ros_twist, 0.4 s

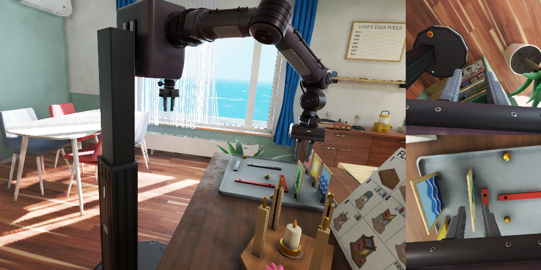R 342 -567 157, 0 1 -100, -58 81 1, 24. L 299 235 217, 0 0 -100, 100 1 0, 36. Base. Camera -471 -902 422, 66 71 -25, 74 -67 7

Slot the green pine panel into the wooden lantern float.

right_twist: {linear: {x: 0.002, y: -0.001, z: -0.105}, angular: {x: 0.00, y: 0.00, z: 0.00}}
right_gripper: {position: 0.024}
left_twist: {linear: {x: 0.000, y: 0.000, z: 0.000}, angular: {x: 0.00, y: 0.00, z: 0.00}}
left_gripper: {position: 0.036}
cmd_vel: {linear: {x: 0.000, y: 0.000}, angular: {z: 0.000}}
